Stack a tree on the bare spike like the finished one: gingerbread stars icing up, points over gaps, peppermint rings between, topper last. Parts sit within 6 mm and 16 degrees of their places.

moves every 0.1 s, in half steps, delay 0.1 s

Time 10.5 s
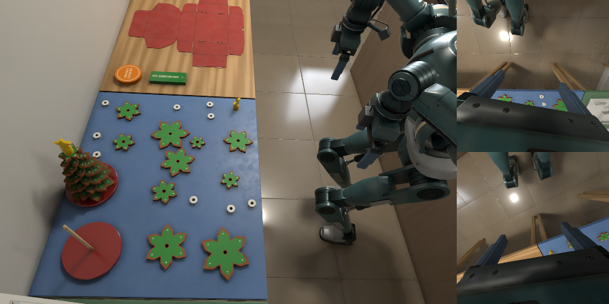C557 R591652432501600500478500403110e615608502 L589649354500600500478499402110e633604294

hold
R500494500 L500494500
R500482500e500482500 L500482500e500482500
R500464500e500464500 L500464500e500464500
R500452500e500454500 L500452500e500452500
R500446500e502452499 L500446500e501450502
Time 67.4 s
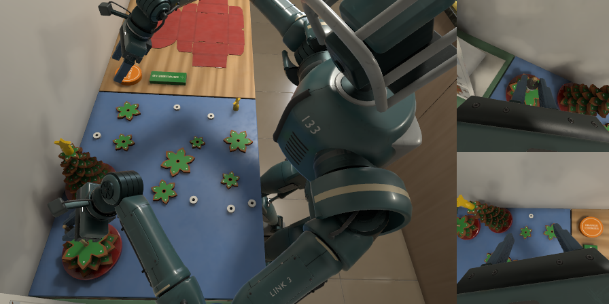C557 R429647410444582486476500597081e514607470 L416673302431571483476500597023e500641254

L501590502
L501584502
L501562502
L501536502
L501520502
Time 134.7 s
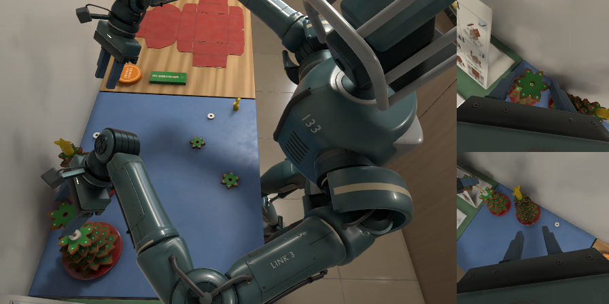C557 R429637387459582460431500572039e505604460 L418654303439571465451500587072e494615261

L495518494
L496512498500498500500
hold
hold
hold
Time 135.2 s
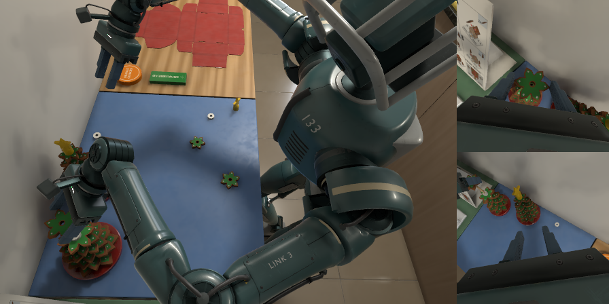C557 R429637387459582460431500572039e505604460 L417656302439571464449500586072e494616262

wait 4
L497504500
L496508498
L496516498
L497520500
L500526500
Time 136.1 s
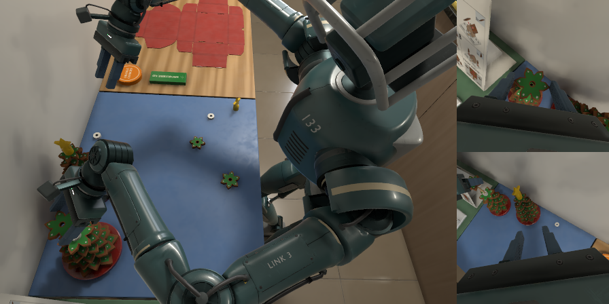C557 R429637387459582460431500572039e505604460 L417659302439571464449500586072e494617262

L501530502e498508501
L501544502e498512501
L500554500
L500550500
L500532500
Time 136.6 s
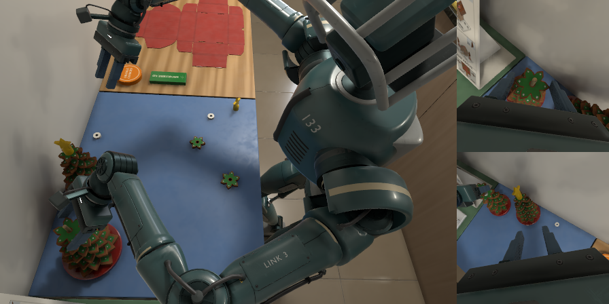C557 R429637387459582460431500572039e505604460 L417670302440571464449500586072e493620262

L501518502
L501510502
L500506500
hold
hold
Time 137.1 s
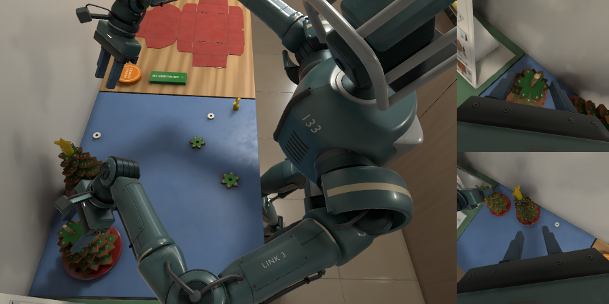C557 R429637387459582460431500572039e505604460 L416673302439571464449500586072e493623263

L500502500500500500516
hold
hold
hold
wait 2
R496508501 L508496504
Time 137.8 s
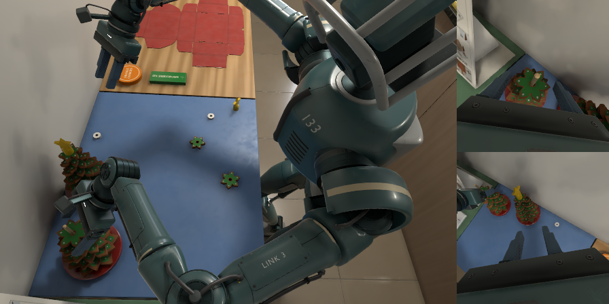C557 R429637387459582460431500572039e505604460 L417673302439571464449500586088e493623263

R490522503500502503500 L520488512
R481544508500504503500 L542486522502506499500
R470568514497506503500 L569490539502516496500
R458588519495510504500 L589502551504530492497
R454604523495514507500 L603512562504546486500e522494467
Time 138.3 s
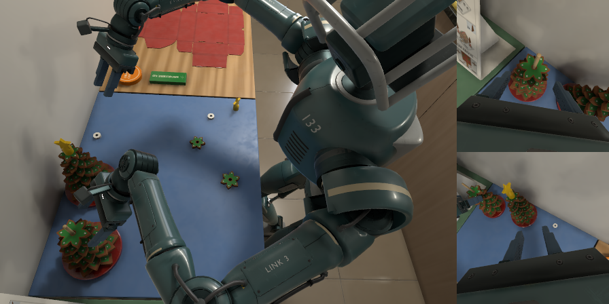C557 R423650390455580460434500575039e503611461 L430671310437573472459500591086e495622259

R451610522494514508500e492548499 L612522563506558482497e527496460
R449612524493516511500 L613528565503566479500e526502463
R449610524493516511500 L612534566501570479500e523506465
R449614524495516509500 L610538564499572477500e516506482
R451606522496514508500 L606536563497572477500
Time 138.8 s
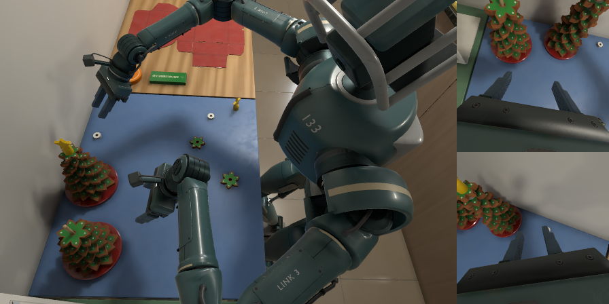C557 R411677395445575463444500583039e501622460 L456678325443582505510501599083e500622251

R457596520496512508500 L606538563493574479500
R466578515497508505500 L609540563491574479500
R475554510498506504500 L612542563489572480500e476506533
R484530506 L612542563487570485500e464504551
R493514504 L611542562487566487500e458510568
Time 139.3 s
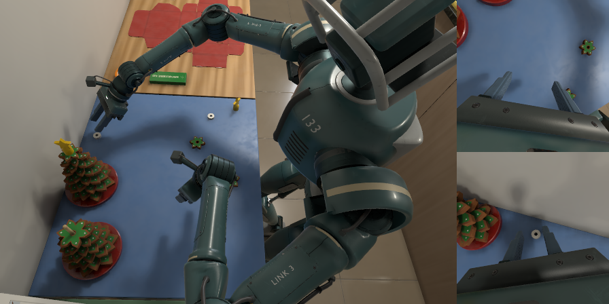C557 R401698399439571466451500587039e497636453 L487690344474593527574501568083e496624256

L607540557487560487500e457514577
L597536552488550492500
R500498500 L578528542491536495500
L557522531495524497500
L534514519497514497500
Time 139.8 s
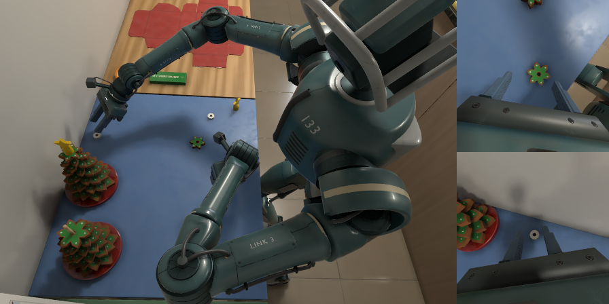C557 R401698399438571466451500587039e497636453 L509698356490596525594500535083e488628273

L515506509
L504500502500500500500
hold
hold
R493508495
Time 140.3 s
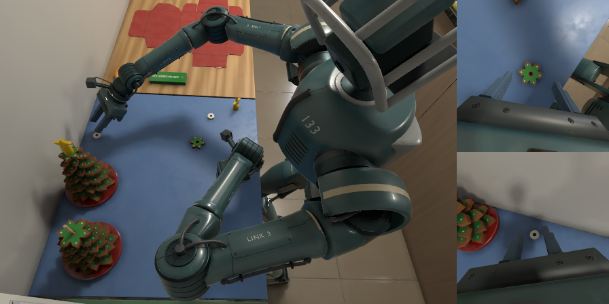C557 R401698399438571466451500587039e497636453 L512699357492597525595500531083e487630278

R490518490
R488534489
R491544492
R493540495
R496528498
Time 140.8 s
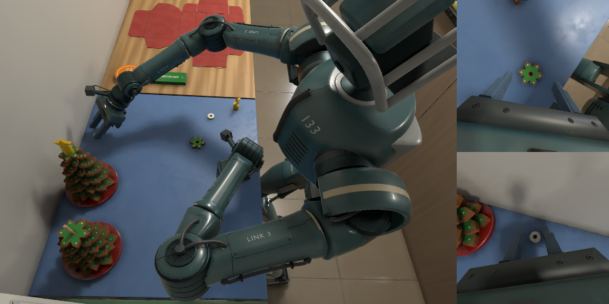C557 R398706397438571466451500587039e495642447 L512699357492597525595500531083e487630278

R499514498
R500506500500500500477
R500504503
hold
R500502500
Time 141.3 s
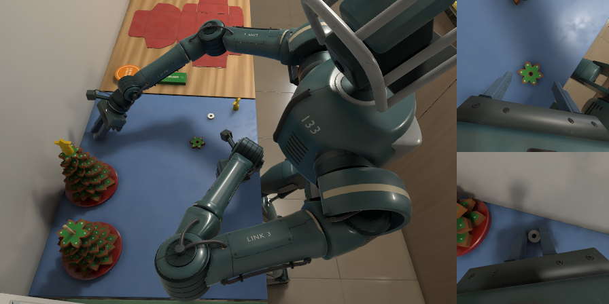C557 R398708397438571466451500587023e495643446 L512699357492597525595500531083e487629278

hold
hold
R500500500500500500492
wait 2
R503484497e497482503
R508464494
R521440478
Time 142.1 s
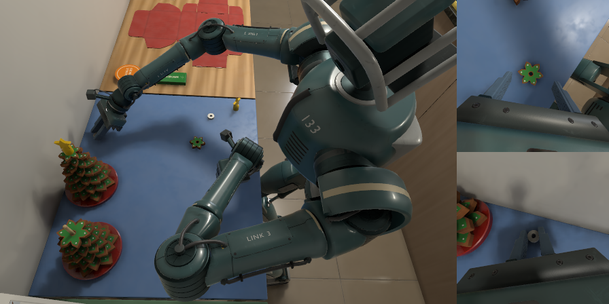C557 R398706397438571466451500587023e495642447 L511699357492597525595500531083e487629278

R536430462500496500500
R547420443500494500500
R555420429499494498500
R558422416499492498500
R554426411500492500500
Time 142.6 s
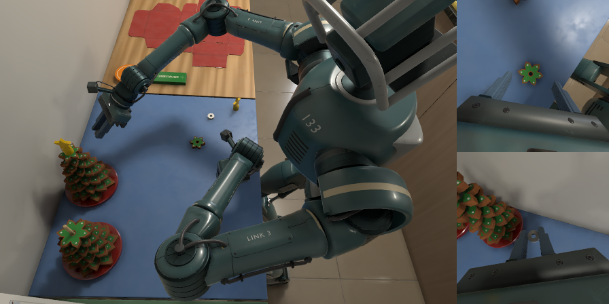C557 R411685381440571463448500585023e496627452 L512699357492597525595500531083e487629278

R548430404500490500500e487464477
R542432397500490500500e480460460
R537436394499490498500
R531440394499490498500
R522438388500490500500
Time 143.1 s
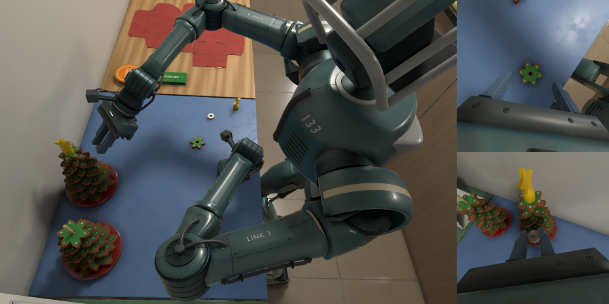C557 R422667355443571458440500580023e492618442 L511699357492597525595500531083e487629278

R517446385500490500500
R507450383498490501500e480474410
R500454383498492501500
R491460383500492500500
R484468381500492500500
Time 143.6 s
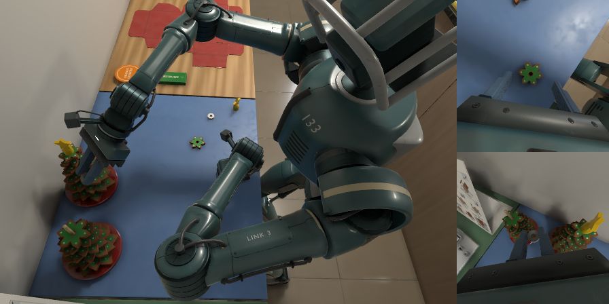C557 R424655324447571453434500575023e487613417 L512699358492597524595500531083e487629278

R476486390498494501500
R473506408500496503500
R478518443500496503500
R488524473
R492518494
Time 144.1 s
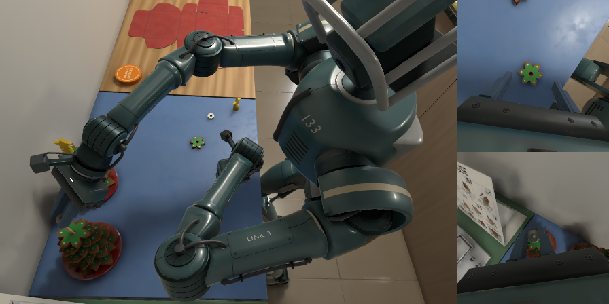C557 R419655304449571451431500572023e489617394 L512699357492597525595500531083e487629278

R496514498500500500500
R499508498
hold
hold
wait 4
R499502498 L495508507500498500500
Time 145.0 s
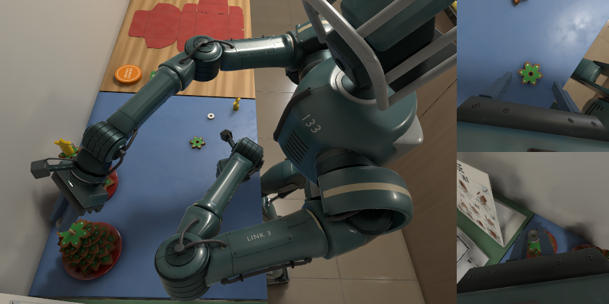C557 R418657303449571451430500572023e489619392 L512699357492597525595500531083e487629278

R497506497 L490518513
R499514496 L489534515500498500500
R499520498 L492546512500498500500
R500524500 L495540507500498500500
R500526500 L498526504
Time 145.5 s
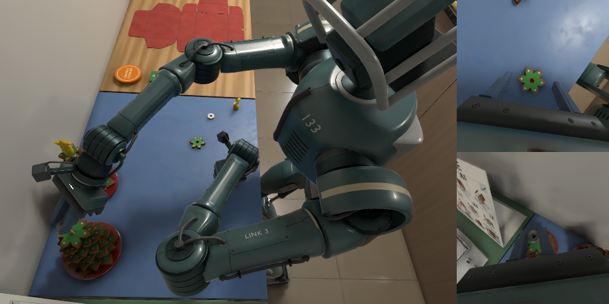C557 R418661303449571451431500572023e489621392 L509707360492597524595500533083e487635281

R500536500 L501514502
R500544500 L500508500500500500472
R500540500
R500526500 L500502500
R500516500
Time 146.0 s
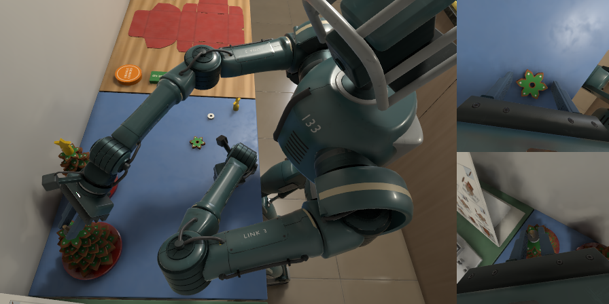C557 R418669303449571451431500572023e489625391 L509710360492597524594500533074e487637281

R500510500
hold
hold
R500500500500500500513
hold
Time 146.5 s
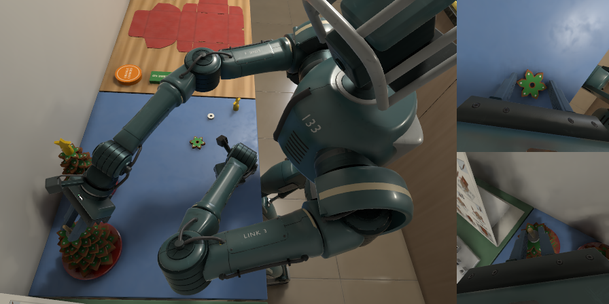C557 R418672303449571451431500572023e489626391 L509710361492597524594500533062e487637281

L500500500500500500490
hold
R501500502
R510494512
R519488526
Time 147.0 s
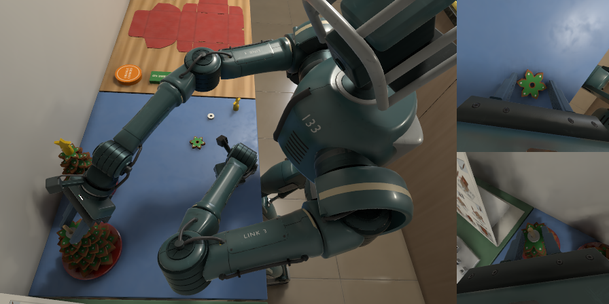C557 R419671304449571451431500572036e488626393 L509710360492597524594500533062e487637281

R534488550500496500500
R549494569500490500500
R557500588500486500500
R565510597500480497500
R566516601500476497500e516494632
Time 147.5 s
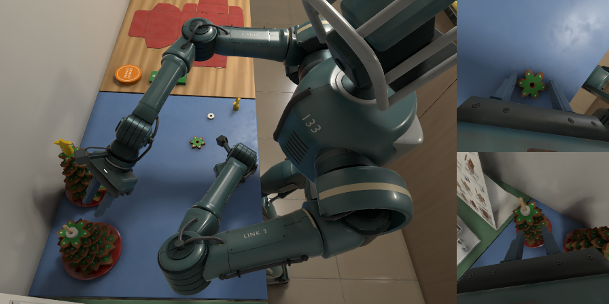C557 R430670320452570447426499567036e486621414 L509710361492597524594500533062e487637281

R565520604502474499503e525500625
R564522603502472499500e534502617
R565526604502470499500
R564526603500470500500
R564530603499468498500 L497498500
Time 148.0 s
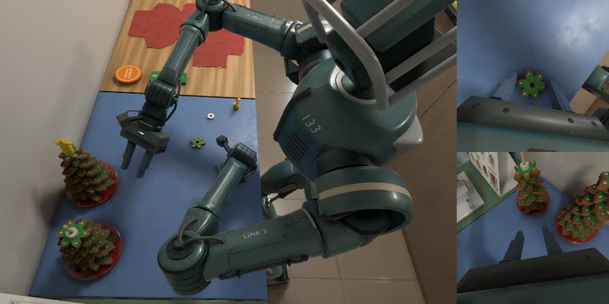C557 R447675347466571438412499547039e493621446 L509710361492597524594500533062e487637281

R564530606500466497500 L495484497
R564530606502466499500 L486466493e500470490
R564530606502468499500 L469446481500498500500e503450469
R564532606500468500500 L448432468e512438449
R564532606500466500500 L427424456500496500500
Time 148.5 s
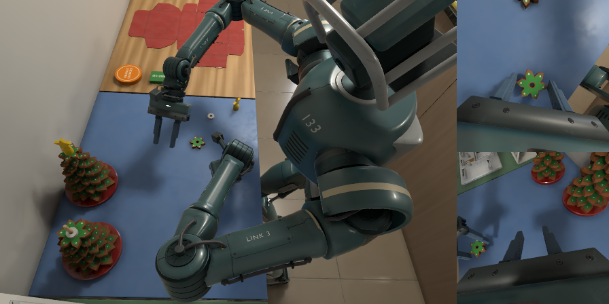C557 R464683375486571431402500520039e512628471 L505701358491597524594500534062e487631278

R563532604502466499500 L415424451498496501500
R564534606502468499500 L407428447497494500500
R564534606500470500500 L404432444497494500500
R565534607499472498500 L402434444500492500500
R561532605500474497500 L400438442500492500500
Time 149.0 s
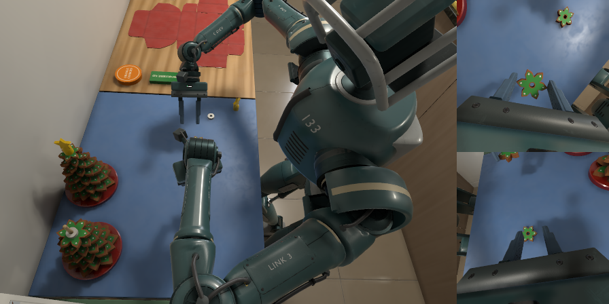C557 R480691402505571429400499492039e533632484 L482681344490597524593500538062e495617260

R554530593502480499500 L400442442498492501500
R547526578500484500500 L399444441498494501500e517478480
R537520563500486500500 L396446440498494501500
R527516548502490499500 L396450440498492501500
R514510527 L395454439498492501500
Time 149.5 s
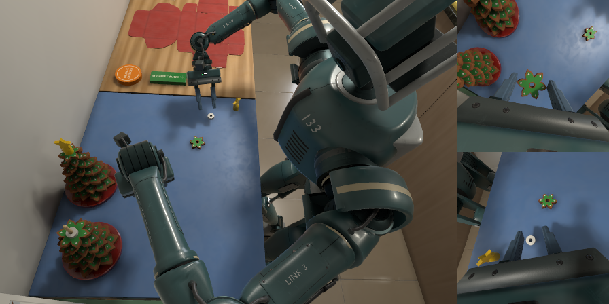C557 R493697424516571431403500476039e548631489 L453665327489597523590500545062e500612253

L395454439498492501500
L394460437500492500500
R500500500 L393466440500494500500
L399480441497494500500
L411494449
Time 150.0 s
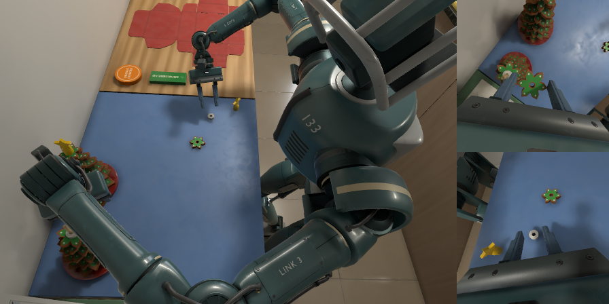C557 R494698425517571432403500476039e549631489 L428655312488596523587499549062e497611258

L439508464
L468518483500498503500
L486518493
L492512496
hold
